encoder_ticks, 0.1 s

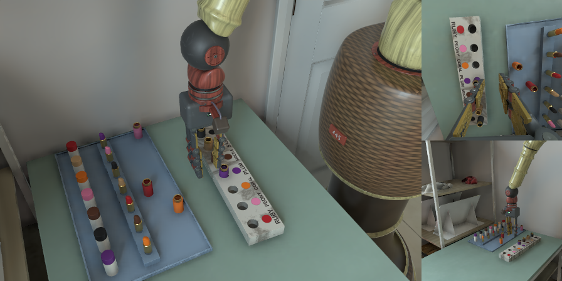R joints 0 26 27 100 0 27 93, 559 0 881, -1 0 -100, 100 -5 -1, 34. Torso joints 274. Base. Camera 799 549 1480, -31 -68 -67, -91 42 0
2047,2340,2354,3187,2043,2360,3109,34,274,0,0,2048

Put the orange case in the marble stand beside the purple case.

2033,2405,2329,3103,2044,2403,3122,34,274,0,0,2048
